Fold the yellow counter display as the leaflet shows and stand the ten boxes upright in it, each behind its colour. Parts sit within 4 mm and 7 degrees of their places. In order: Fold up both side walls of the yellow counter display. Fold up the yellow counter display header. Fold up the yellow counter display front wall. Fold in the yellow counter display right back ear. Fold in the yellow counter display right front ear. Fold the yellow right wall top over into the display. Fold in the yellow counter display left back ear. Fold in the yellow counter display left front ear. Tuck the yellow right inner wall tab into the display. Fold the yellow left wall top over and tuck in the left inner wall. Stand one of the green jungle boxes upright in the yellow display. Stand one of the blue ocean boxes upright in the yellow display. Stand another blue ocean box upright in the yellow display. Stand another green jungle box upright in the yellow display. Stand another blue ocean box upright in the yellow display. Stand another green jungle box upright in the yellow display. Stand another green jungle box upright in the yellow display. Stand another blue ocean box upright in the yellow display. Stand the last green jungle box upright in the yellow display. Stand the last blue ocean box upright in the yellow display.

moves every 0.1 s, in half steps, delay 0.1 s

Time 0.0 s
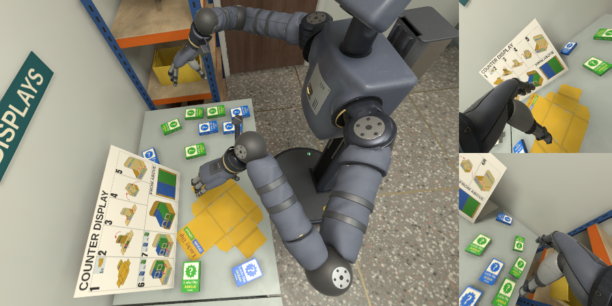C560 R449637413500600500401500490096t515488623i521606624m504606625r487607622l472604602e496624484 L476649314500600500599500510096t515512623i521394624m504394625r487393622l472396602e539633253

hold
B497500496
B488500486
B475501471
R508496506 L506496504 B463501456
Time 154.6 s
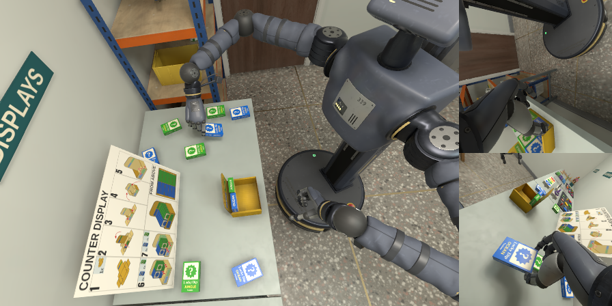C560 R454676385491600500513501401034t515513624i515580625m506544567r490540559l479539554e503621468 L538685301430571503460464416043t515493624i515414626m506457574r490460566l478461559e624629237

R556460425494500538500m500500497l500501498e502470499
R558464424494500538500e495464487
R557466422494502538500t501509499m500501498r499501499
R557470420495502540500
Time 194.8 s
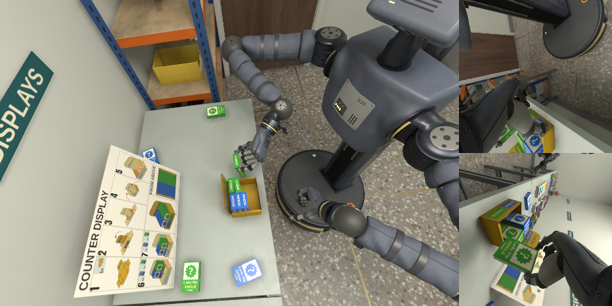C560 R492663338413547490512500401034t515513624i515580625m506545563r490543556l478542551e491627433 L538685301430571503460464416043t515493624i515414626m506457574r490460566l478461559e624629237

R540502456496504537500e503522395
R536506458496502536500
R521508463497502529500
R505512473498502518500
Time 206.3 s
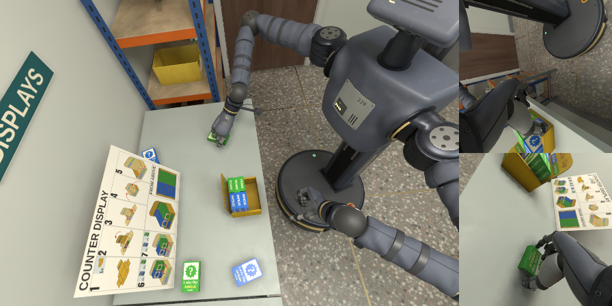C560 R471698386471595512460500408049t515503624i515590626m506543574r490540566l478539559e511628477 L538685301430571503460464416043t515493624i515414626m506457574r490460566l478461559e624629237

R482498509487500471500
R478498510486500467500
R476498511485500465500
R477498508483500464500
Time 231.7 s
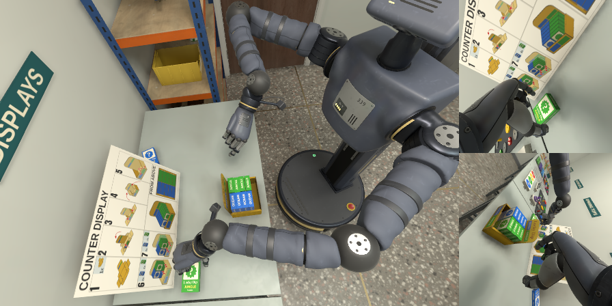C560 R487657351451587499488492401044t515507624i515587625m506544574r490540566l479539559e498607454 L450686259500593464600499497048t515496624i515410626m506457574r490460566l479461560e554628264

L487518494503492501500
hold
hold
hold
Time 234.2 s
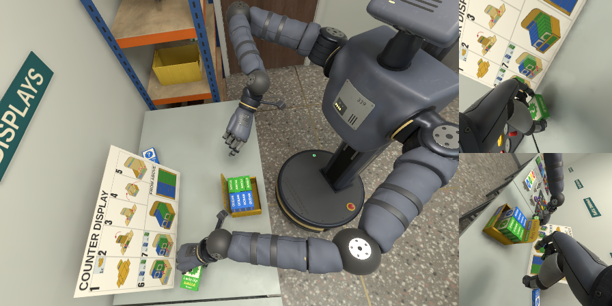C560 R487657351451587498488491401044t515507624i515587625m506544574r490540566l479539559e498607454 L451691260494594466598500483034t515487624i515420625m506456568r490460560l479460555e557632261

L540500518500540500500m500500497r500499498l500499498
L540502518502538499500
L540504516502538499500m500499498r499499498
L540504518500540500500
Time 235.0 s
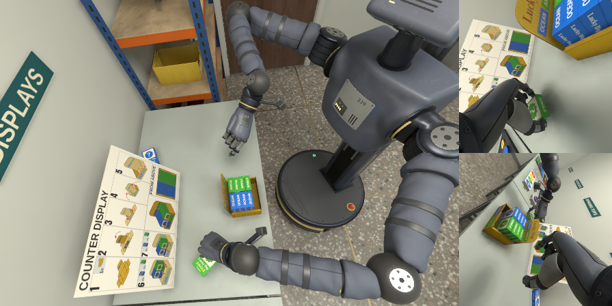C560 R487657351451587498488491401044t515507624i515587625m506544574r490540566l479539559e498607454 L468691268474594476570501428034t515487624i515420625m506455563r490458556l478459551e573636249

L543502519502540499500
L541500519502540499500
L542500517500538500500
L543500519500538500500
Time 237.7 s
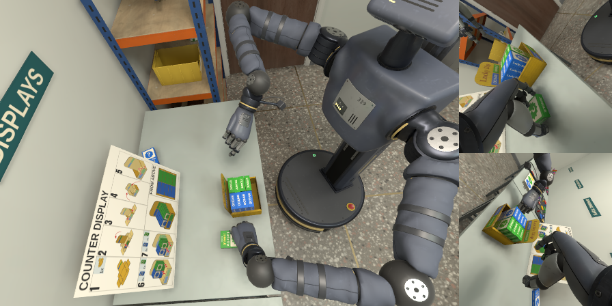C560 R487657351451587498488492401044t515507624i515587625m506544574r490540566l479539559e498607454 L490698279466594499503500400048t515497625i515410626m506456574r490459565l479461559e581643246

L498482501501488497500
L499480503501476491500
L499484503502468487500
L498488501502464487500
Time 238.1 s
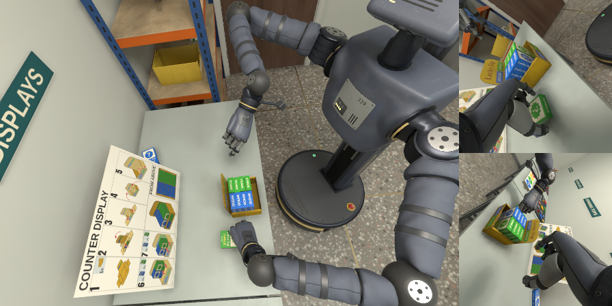C560 R487657351451587498488492401044t515507624i515587625m506544574r490540566l479539559e498607454 L490695279469595497512501401048t515497625i515410626m506456574r490460566l479461559e582641245

L500492500504464488500
L498492501505462490500
L498492501504462488500e504482494
L498492501506464487500e502480495
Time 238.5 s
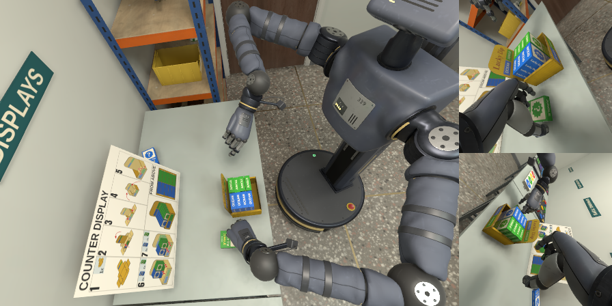C560 R487657351451587498488492401044t515507624i515587625m506544574r490540566l479539559e498607454 L490693279479598492538501408048t515497625i515410626m506456574r490460566l479461559e583639244

L498492501509464488500
L500494500509464488500
L500494500507462491500
L499494498507462491500
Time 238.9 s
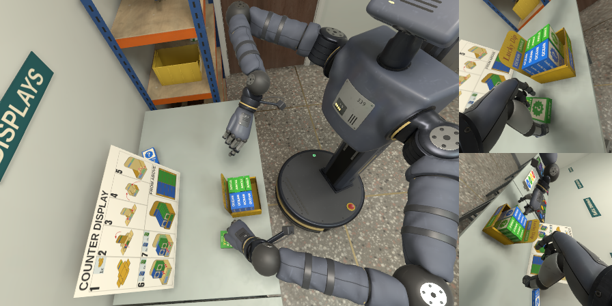C560 R487657351451587498488492401044t515507624i515587625m506544574r490540566l479539559e498607454 L490692279490599493562501421048t515497625i515410626m506456574r490460566l479461559e584636243

L500494500509464490500
L498492501512464492500
L499494498512462492500
L501494497513462493500e507486495
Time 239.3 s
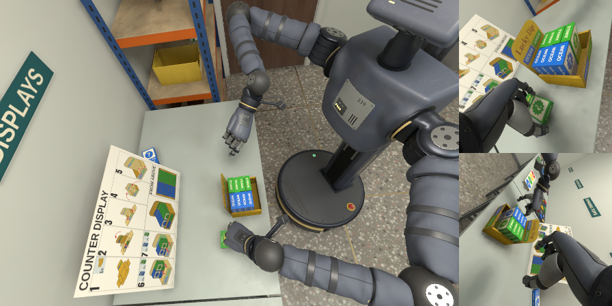C560 R487657351451587498488491401044t515507624i515587625m506544574r490540566l479539559e498607454 L490691279498600499581501441048t515497625i515410626m506456574r490460566l479461559e585634243

L501494497511464494500
L500494500511464494500
L500496500513464495500
L502494499514462497500
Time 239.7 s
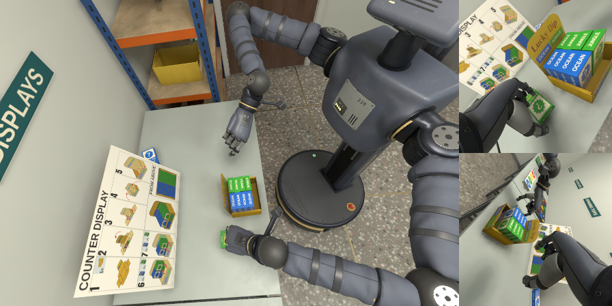C560 R487657351451587498488492401044t515507624i515587625m506544574r490540566l479539559e498607454 L490690279502600506592500462048t515497625i515410626m506456574r490460566l479461559e586631242

L504494499514462497500
L504496499514464497500
L502496499512464498500
L504496501513462500500
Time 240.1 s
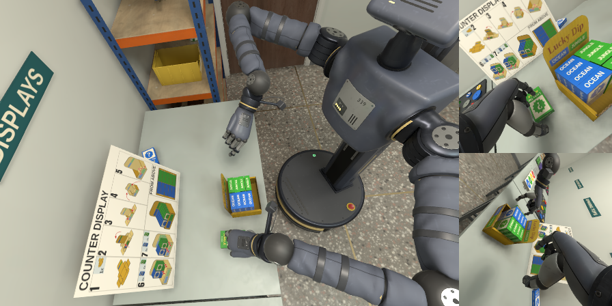C560 R487657351451587498488492401044t515507624i515587625m506544574r490540566l479539559e498607454 L491688279501598518600500492048t515497625i515410626m506456574r490460566l479461559e589631241

L504496501513462502500
L506498500513462502500
L506498500513464502500
L506498500514464504500e514504497
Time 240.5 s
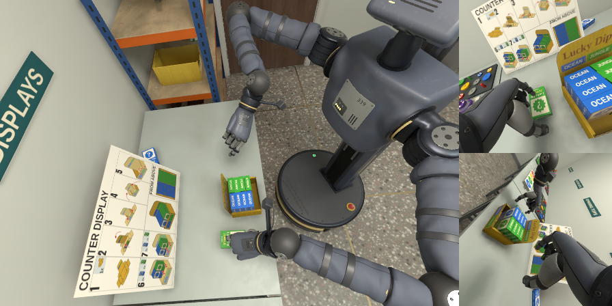C560 R487657351451587498488492401044t515507624i515587625m506544574r490540566l479539559e498607454 L491688280495597525599501516048t515497625i515410626m506456574r490460566l479461559e592632240

L506500500514462504500
L506502500513462506500
L506504500511464507500
L504504501511464507500
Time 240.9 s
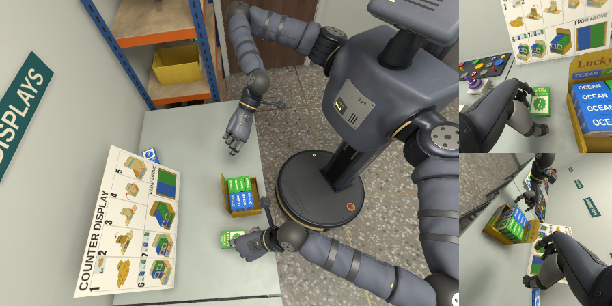C560 R487657351451587498488491401044t515507624i515587625m506544574r490540566l479539559e498606454 L492688280483593532589500545048t515497625i515410626m506456574r490460566l479461559e595634239

L504506501511462507500
L504506501512462509500
L504506501512462509500e497514503
L504504499510464509500
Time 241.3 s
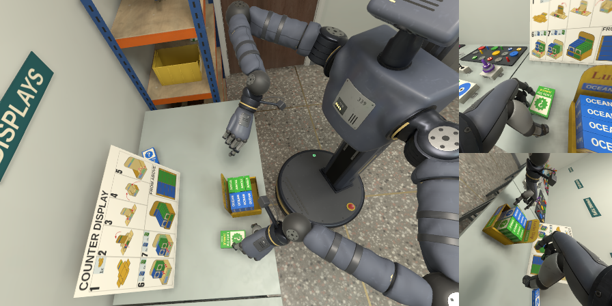C560 R487657351451587498488492401044t515507624i515587625m506544574r490540566l479539559e498606454 L493688280469589533574500568048t515497625i515410626m506456574r490460566l479461559e596638240

L502504499508464510500
L503506503508462510500
L503506503506462511500
L503506501507464513500
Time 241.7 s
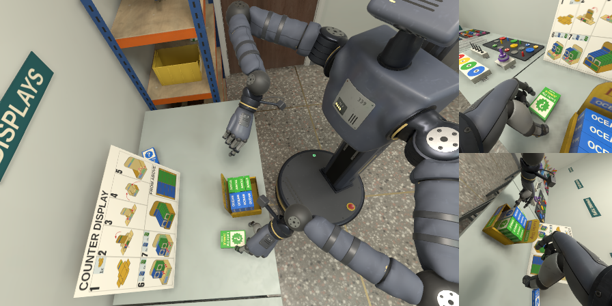C560 R487657351451587498488492401044t515507624i515587625m506544574r490540566l479539559e498607454 L493689279454584528552500585048t515497625i515410626m506456574r490460566l479461559e594642241

L503506501505464513500
L505506502504462511500e473522514
L503504503504462511500
L501504504503464514500
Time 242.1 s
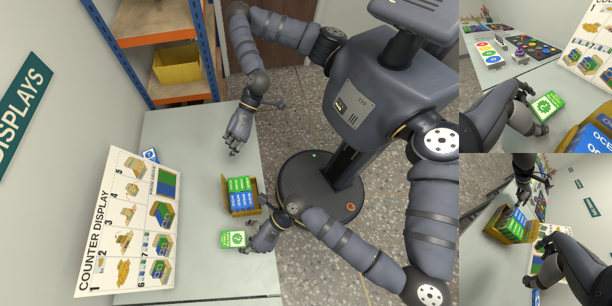C560 R487657351451587498488492401044t515507624i515587625m506544574r490540566l479539559e498607454 L493690279440578517527500596048t515497625i515410626m506456574r490460566l479461559e590648244

L501506504500464513500
L503506503500470511500
L501504502500478506500
L500502500501488504500
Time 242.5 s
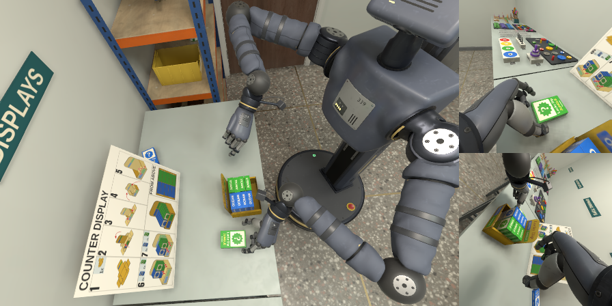C560 R487657351451587498488492401044t515507624i515587625m506544574r490540566l479539559e498607454 L493691279431572501502500600048t515497625i515410626m506456574r490460566l479461559e584654249

L500500500501496502500
hold
hold
hold
L504514499500502500500t500499500i500501500
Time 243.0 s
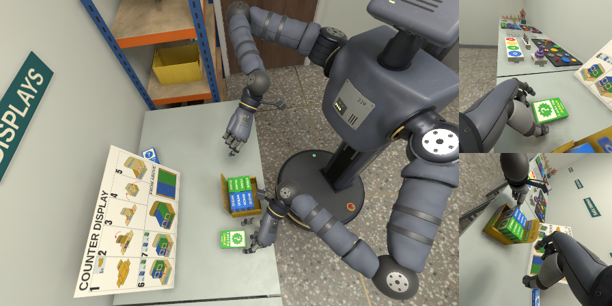C560 R487657351451587498488491401044t515507624i515587625m506544574r490540566l479539559e498607454 L493691279429571498497500600048t515497625i515410626m506456574r490460566l479461559e582655250

L506526498498504501500t500494500i500505500m500500499r500500499l500500499e509502497
L506532498t500499500i500501500m500500501r500500501l500500501
L502528499t500495500i500505500m500500499r500500499l500500499
L500518500t500501500i500499500m500500501r500500501l500500501
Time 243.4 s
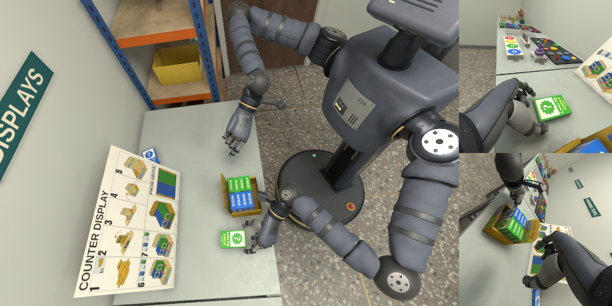C560 R487657351451587498488491401044t515507624i515587625m506544574r490540566l479539559e498607454 L494695279429571499499501600044t515493625i515413626m506456573r490460565l479461559e584656249

L500506500t500496500i500504500m500500499r500500499l500500499
Lt500501500i500499500m500500501r500500501l500500501
Lt500497500i500503500
Lt500490500i500510500
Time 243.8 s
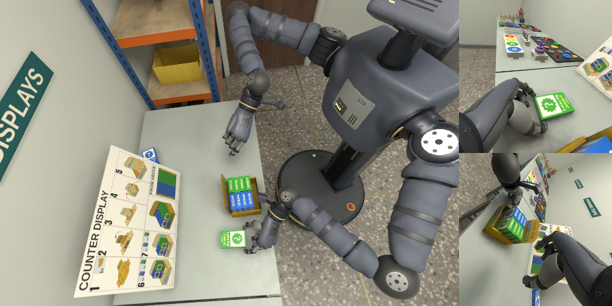C560 R487657351451587498488491401044t515507624i515587625m506544574r490540566l479539559e498607454 L494698279429571499499501600041t515492625i515415626m506456574r490460565l479461559e584657250

hold
Lt500490500i500511500
Lt501499500i501503500m500500499l500500499
Lt501495499i501507499m500500497r500500497l501500498
L500498500t501493499i501508499l501500497
L500480500499502498500t500490499i501509499m500500497r500500497
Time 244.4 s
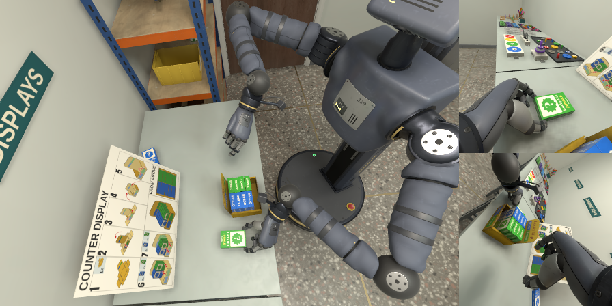C560 R487657351451587498488491401044t515507624i515587625m506544574r490540566l479539559e498607454 L494698279429571499499501600035t515489625i515420626m506456573r490460566l478461559e584657250

L502458499501506496500t500489499m500500497r500500497l501500497
L504448499501518491500m500500497r500500497
L503450497500528487500m500500497l501499498e525452470
L504456494498534484500t500491499i500509499m500500497r500500497l500500498e528448471
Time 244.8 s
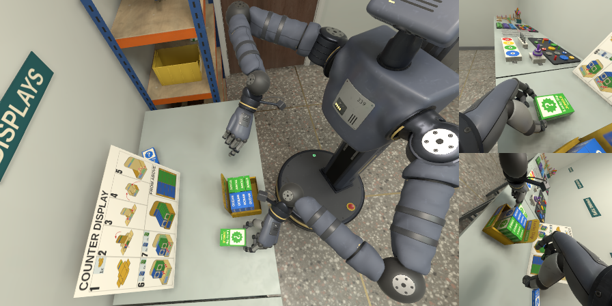C560 R487657351451587498488491401044t515507624i515587625m506544574r490540566l479539559e498607454 L494691279432573503505500600034t515488624i515421626m506456569r490460562l479461556e586653248

L504460494496536482500e529452475
L505462496496536482500t501491499m500500497r500499497l500500498
L507464495496534482500
L509464495494534483500m500500497r500499498l500499498
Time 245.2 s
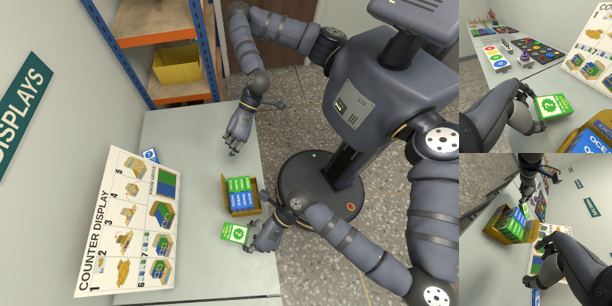C560 R487657351451587498488491401044t515507624i515587625m506544574r490540566l479539559e498607454 L496683278444581517530501595034t515488624i515421626m506456566r490460559l479461554e591643242

L509464495492536484500
L511466496490536484500
L513468495491536486500m500499499r499499499l500499499
L515468495491534486500
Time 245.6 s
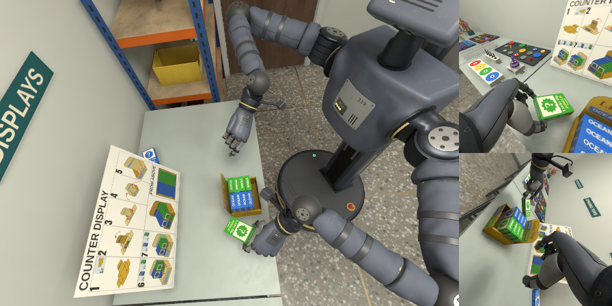C560 R487657351451587498488491401044t515507624i515587625m506544574r490540566l479539559e498607454 L498676278460588525553501585034t515488624i515421626m506456563r490459557l479460552e597636239

L515468495489534487500
L515470495487536488500i501509499r500498499l500499500
L517472494487536488500
L520474497485536488500e514476497
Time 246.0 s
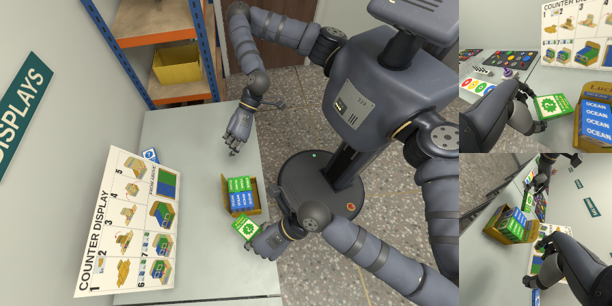C560 R487657351451587498488491401044t515507624i515587625m506544574r490540566l479539559e498607454 L502669277476594525573501568035t515488624i515421626m506455563r490458556l478459551e601631238

L521474499485534488500e515474495
L522474503484534491500
L522476507484536491500
L519476512483536493500
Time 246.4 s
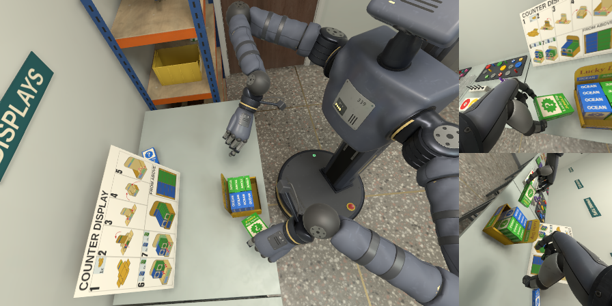C560 R487658351451587498488492401044t515507624i515587625m506544574r490540566l479539559e498607454 L507665276488597520587500550035t515488624i515421626m506455563r490457556l478458551e604626237

L517480517483534493500
L515482524483534495500
L511484530483536495500
L510490533482536498500
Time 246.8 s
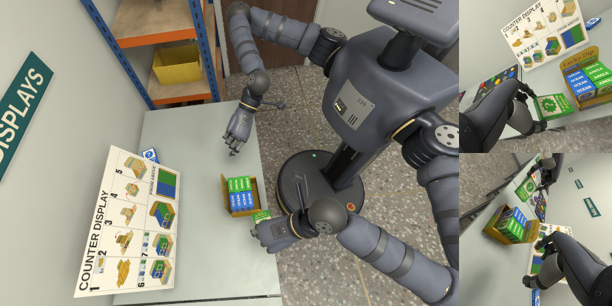C560 R487657351451587498488492401044t515507624i515587625m506544574r490540566l479539559e498607454 L511659279498600508597500523035t515488624i515421626m506455563r490457556l478458551e604624237

L508492535482534498500
L506494536483534500500t499491499
L504496535484534502500
L502498535484536502500
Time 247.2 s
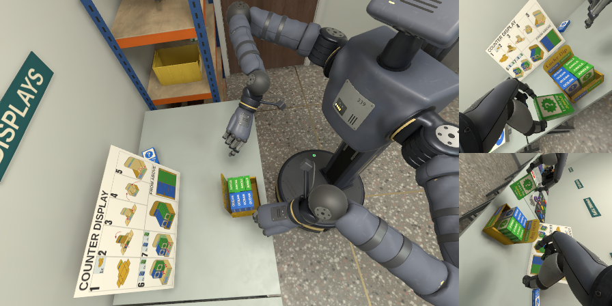C560 R487657351451587499488492401044t515507624i515587625m506544574r490540566l479539559e498607454 L513658285500600497600500500035t515488624i515421626m506455563r490457556l478458551e600622238

L502498535482536502500
L502500535482534504500e482492504
L502502535483534506500t501490500e486494503
L501502534484534508500e485496505
